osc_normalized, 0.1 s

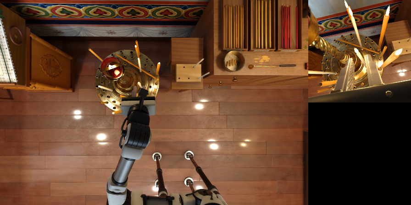R 738 251 491, 64 0 -77, -1 -100 -1, 22. Base. Camera 683 211 1173, 1 -2 -100, -4 -100 2

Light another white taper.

[0.000, 0.000, 0.000, 0.000, 0.000, 0.000, 0.60, 0.000, 0.000, 0.000]
